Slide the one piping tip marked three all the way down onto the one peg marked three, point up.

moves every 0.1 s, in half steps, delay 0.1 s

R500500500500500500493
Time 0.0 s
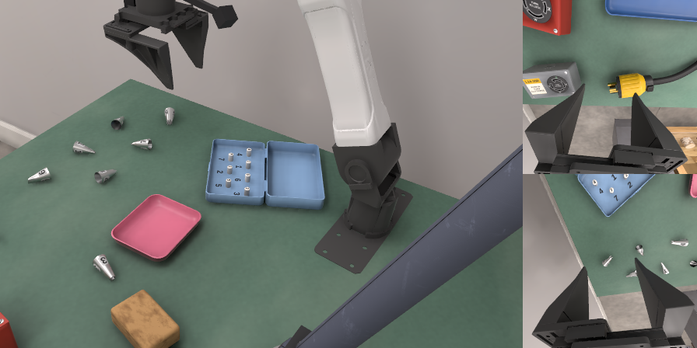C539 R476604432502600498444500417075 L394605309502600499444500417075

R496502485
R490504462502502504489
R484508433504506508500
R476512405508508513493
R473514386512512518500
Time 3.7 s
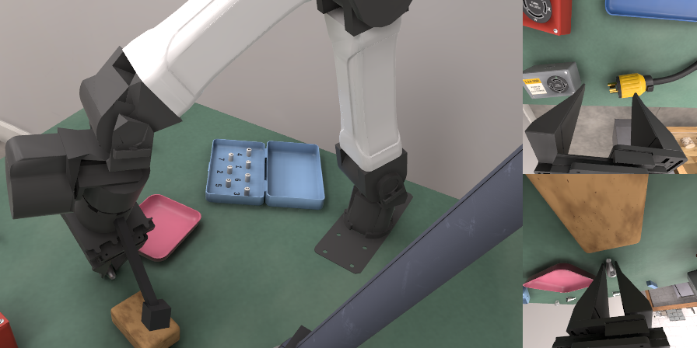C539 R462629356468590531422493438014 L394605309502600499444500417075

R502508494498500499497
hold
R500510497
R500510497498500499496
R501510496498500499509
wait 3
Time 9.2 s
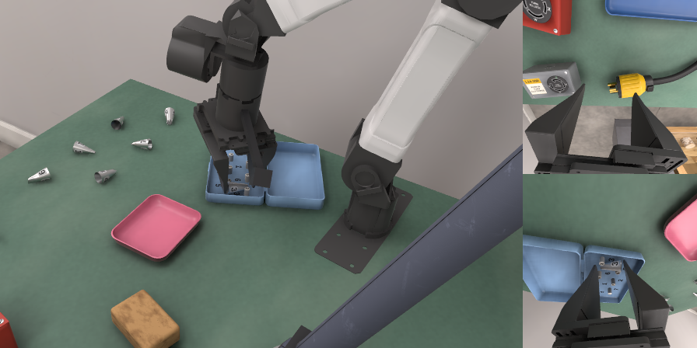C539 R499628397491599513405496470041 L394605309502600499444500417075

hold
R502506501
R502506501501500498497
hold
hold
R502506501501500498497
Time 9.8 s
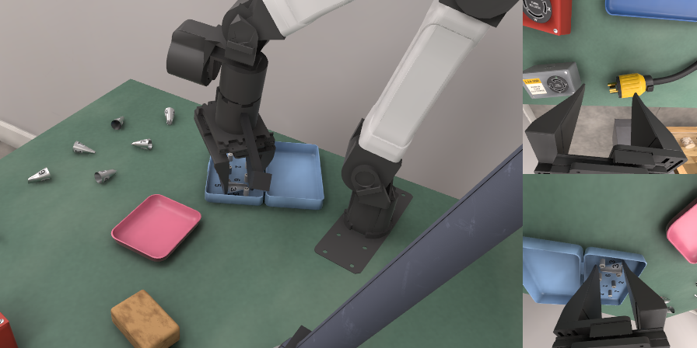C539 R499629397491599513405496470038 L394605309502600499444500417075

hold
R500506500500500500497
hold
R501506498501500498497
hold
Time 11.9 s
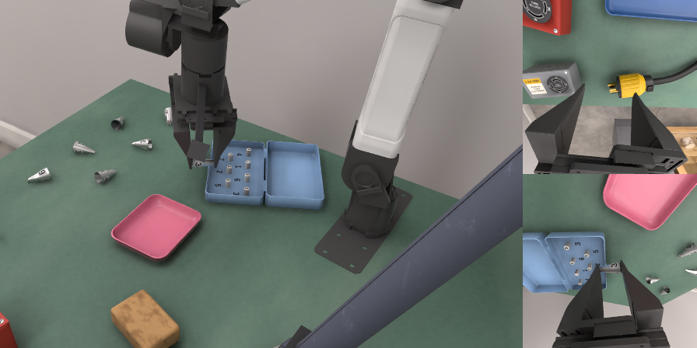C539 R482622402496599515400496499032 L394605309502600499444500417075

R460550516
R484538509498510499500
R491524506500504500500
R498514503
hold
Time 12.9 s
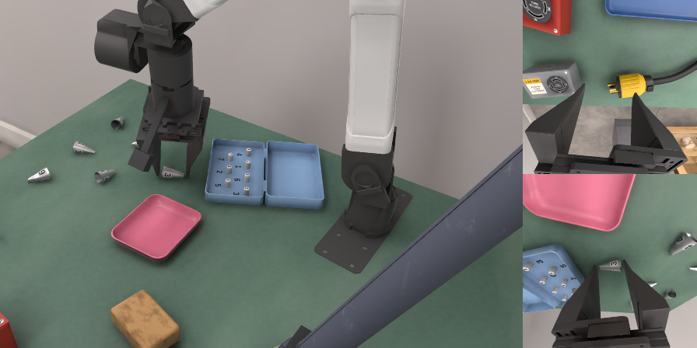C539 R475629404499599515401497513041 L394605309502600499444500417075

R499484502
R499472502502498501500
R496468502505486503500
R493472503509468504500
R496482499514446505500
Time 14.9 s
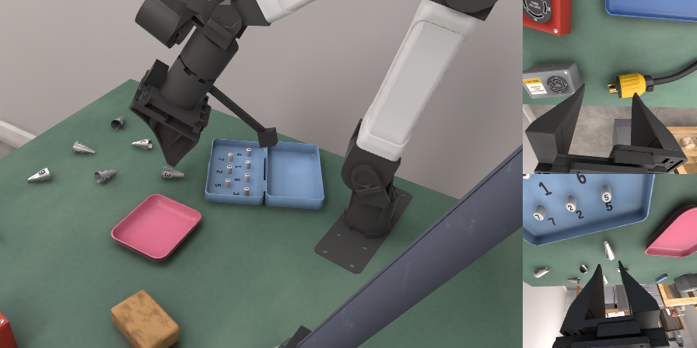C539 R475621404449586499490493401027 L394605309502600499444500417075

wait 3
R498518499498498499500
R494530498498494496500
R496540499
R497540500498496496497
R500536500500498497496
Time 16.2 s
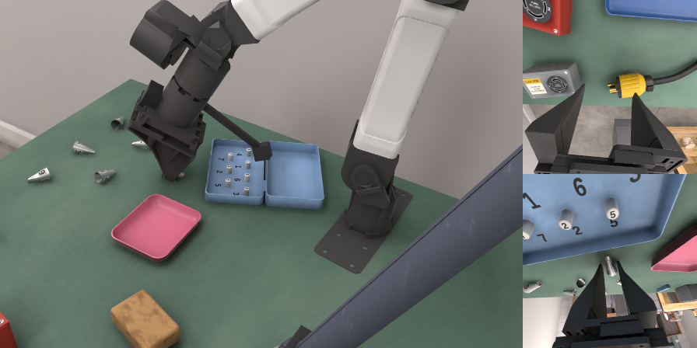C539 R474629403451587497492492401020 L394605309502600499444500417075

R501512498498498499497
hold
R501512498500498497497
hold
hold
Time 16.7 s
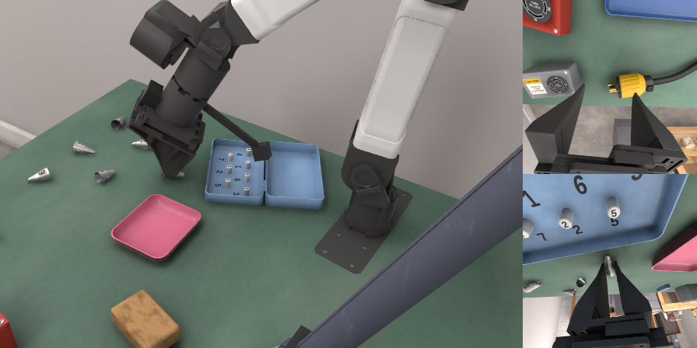C539 R474629403451587497492493401016 L394605309502600499444500417075

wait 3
R508486496500502493500
R516462491500506483500
R531446487498512464500
R544438482495518448500
R558444480494522432500
R570454476491526423500
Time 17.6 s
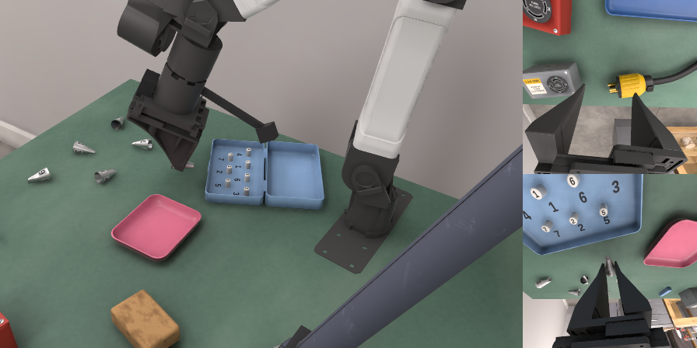C539 R480621401472596499483494402016 L394605309502600499444500417075

R576466475486528419500
R578474476481528419500
R579486475478526423500
R576500475479524432500
R568518479483520447500
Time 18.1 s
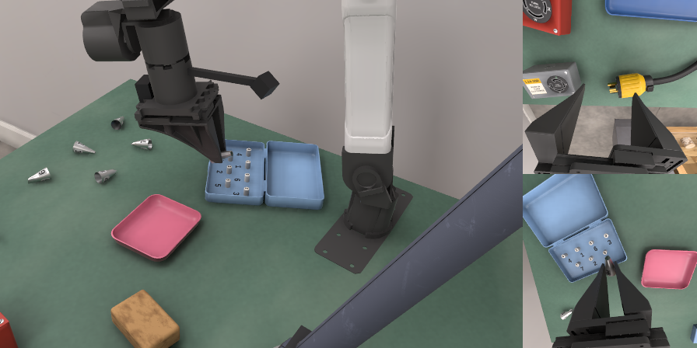C539 R497615396529595486462498408016 L394605309502600499444500417075

R549530486489514468500
R533530491494508481500
R519522494
R507512497498502496500
R503506500
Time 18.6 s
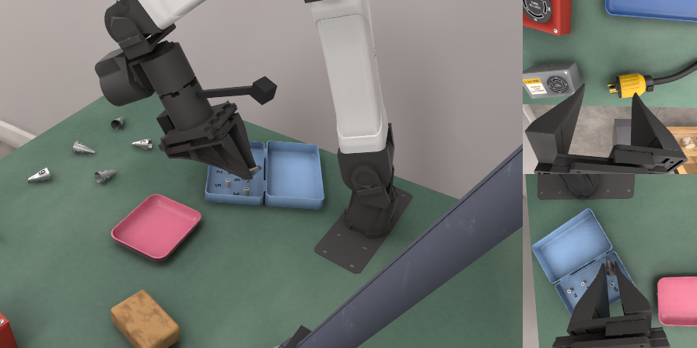C539 R505620394546586478455501411016 L394605309502600499444500417075

R501504498
hold
R503504500
R505506496
R506512495
R507516497
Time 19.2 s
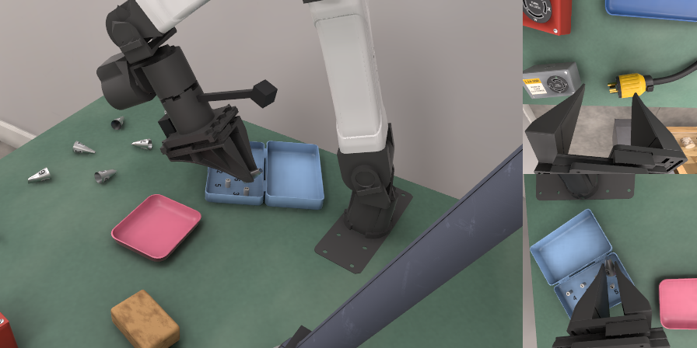C539 R506621393546586478455501411016 L394605309502600499444500417075

R504520498
R502522497
R500524500
R498524499
R498522499
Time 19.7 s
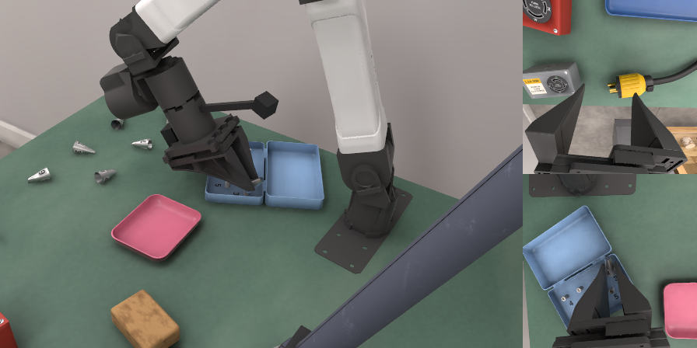C539 R506625393546586478455501411016 L394605309502600499444500417075

R493518503
R490514503
R488516504499500502500
R487518505
R487520505500500503496
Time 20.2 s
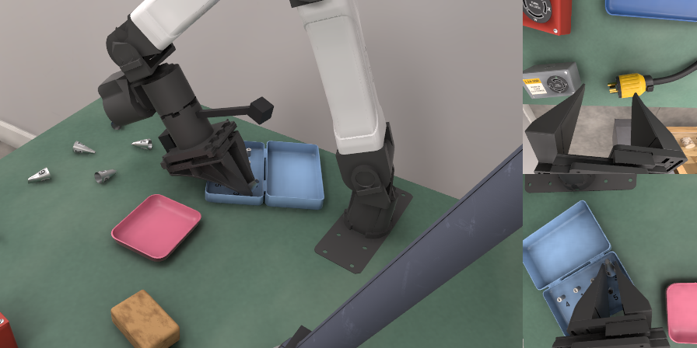C539 R505627394547585477455501411016 L394605309502600499444500417075

R487520505500500503509
R487520505
hold
hold
hold
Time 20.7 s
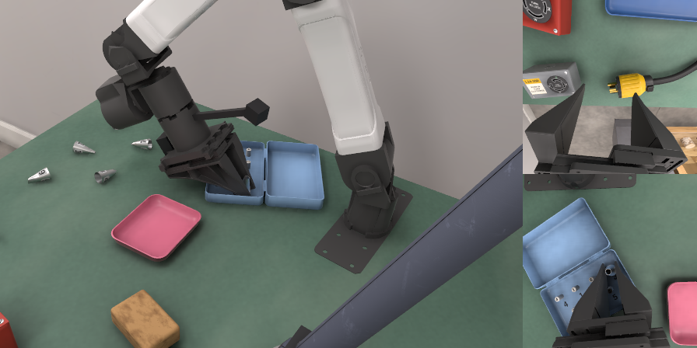C539 R505628394548584477455501411016 L394605309502600499444500417075

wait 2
R493510503501500506510
R499504502501500506506
R499502502
R496500502
R491482506
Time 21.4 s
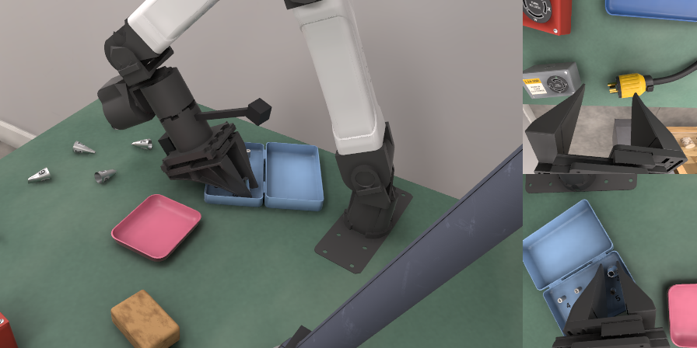C539 R505627394548585477455501411022 L394605309502600499444500417075

R489460505501500508500
R488428504507500517500
R490410503512500525508
R495406504514500532500
R496416502513500531500
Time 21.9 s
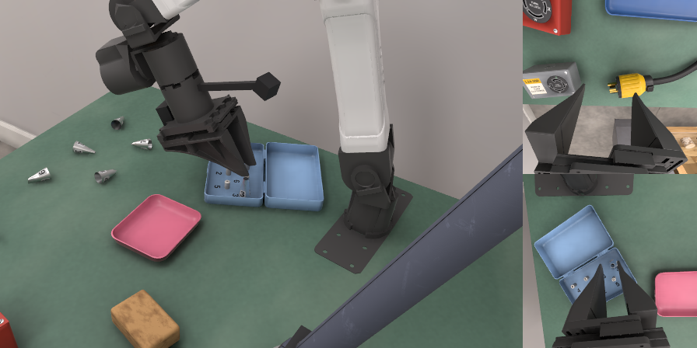C539 R503613394536591482455500411030 L394605309502600499444500417075

R500444500508500520500
R500470500
hold
hold
hold
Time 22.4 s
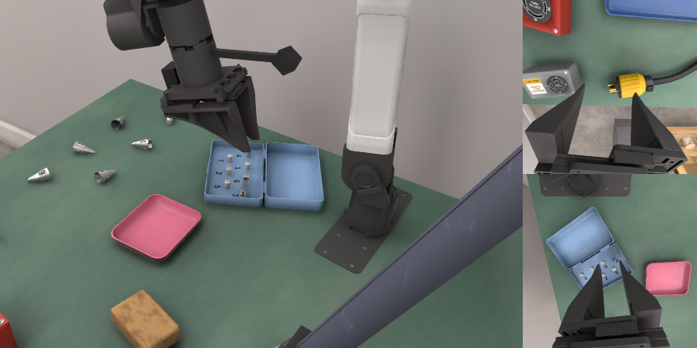C539 R504607394529594484455499411030 L394605309502600499444500417075

hold
hold
hold
hold
hold
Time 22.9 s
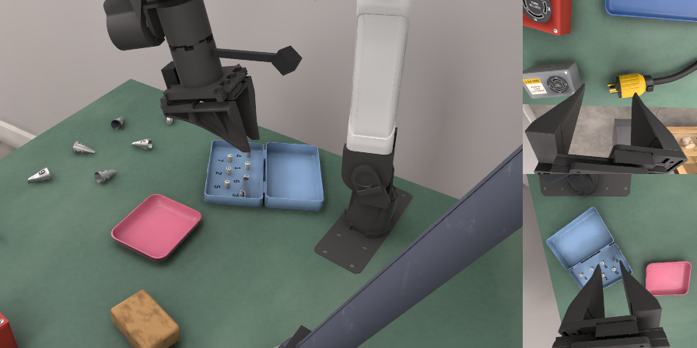C539 R503607394529594484455499411030 L394605309502600499444500417075

hold
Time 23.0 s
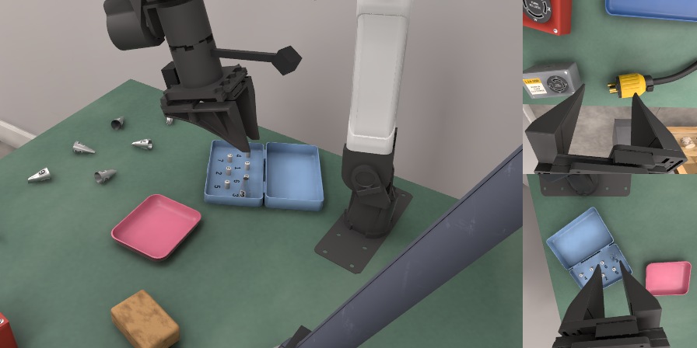C539 R503607394529594484455499411030 L394605309502600499444500417075

hold
hold
hold
hold
hold
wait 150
done
